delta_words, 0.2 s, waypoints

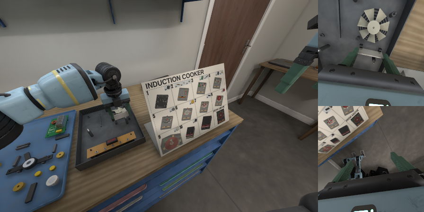R 380 144 248, 0 100 0, 99 0 13, 110. L -192 375 380, -1 100 0, 89 1 45, 71. Base. Camera 1299, 0 65 76, 100 0 0

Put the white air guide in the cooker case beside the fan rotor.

R right 0 L left 1 down 2 near 1 ccw 1 close 10 B500500500
